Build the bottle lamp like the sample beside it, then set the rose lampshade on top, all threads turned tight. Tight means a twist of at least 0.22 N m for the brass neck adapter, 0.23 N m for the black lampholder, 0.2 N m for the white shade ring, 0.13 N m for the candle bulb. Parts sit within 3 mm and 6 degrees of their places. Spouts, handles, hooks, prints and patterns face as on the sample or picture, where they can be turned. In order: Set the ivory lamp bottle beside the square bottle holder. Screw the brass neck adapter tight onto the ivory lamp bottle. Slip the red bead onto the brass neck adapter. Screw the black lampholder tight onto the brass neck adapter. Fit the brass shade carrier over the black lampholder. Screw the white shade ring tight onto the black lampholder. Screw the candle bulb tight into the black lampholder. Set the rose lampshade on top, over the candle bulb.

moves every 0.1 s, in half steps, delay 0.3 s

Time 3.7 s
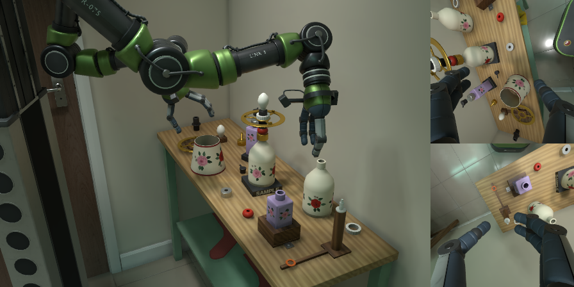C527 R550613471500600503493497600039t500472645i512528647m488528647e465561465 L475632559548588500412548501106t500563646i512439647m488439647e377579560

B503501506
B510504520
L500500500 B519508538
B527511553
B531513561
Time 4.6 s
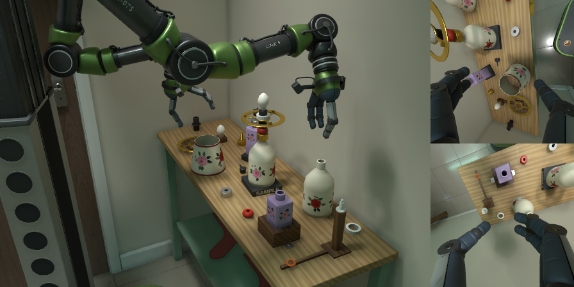C527 R566613504499600504476496597039t500472645i512528647m488528647e485561487 L477632578547588508413548487106t500563646i512439647m488439647e380579563

hold
hold
R497498493 L499498494500500500500
hold
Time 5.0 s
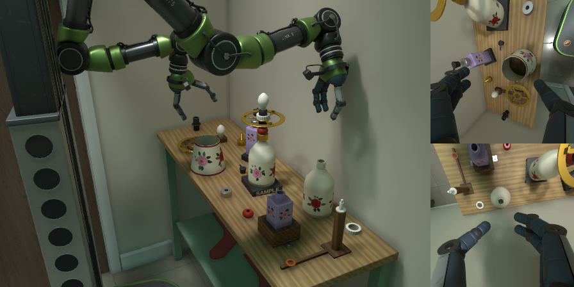C527 R572613526499600503467497594039t500472645i512528647m488528647e491562496 L476633590546588512415548478106t500563646i512439647m488439647e381579565

hold
hold
hold
hold
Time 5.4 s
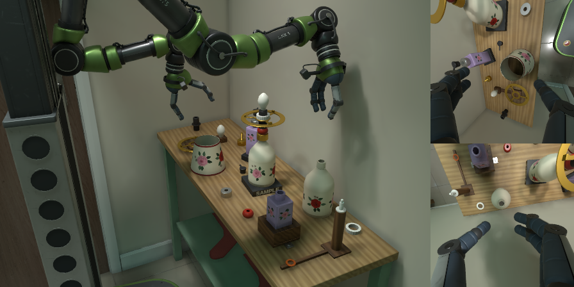C527 R571613524499600503467496594039t500472645i512528647m488528647e491561496 L475632588546588512415548478106t500563646i512439647m488439647e382580565

L492496497
hold
hold
hold
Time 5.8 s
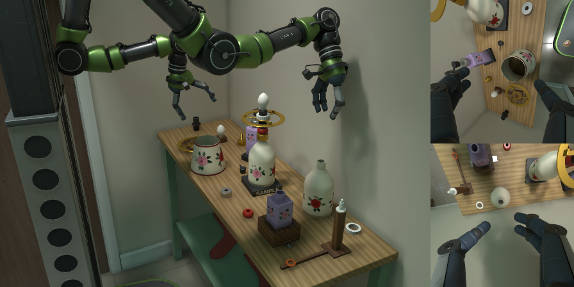C527 R572613525499600503467497594039t500472645i512528647m488528647e491561496 L476633589546588512415548478106t500563646i512439647m488439647e381579565

R502502498
R503502496
R501502496500502500500
hold
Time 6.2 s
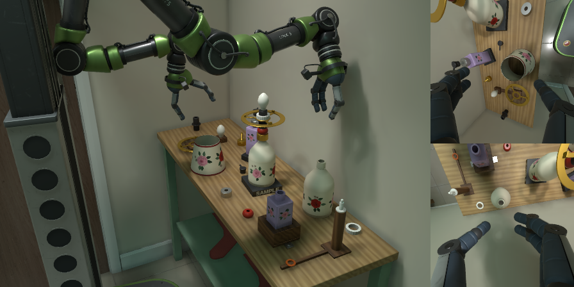C527 R572613525499600503467497594039t500472645i512528647m488528647e491561496 L476632589546588512415548478106t500563646i512439647m488439647e381579565

hold
R498498498500500500500
hold
hold
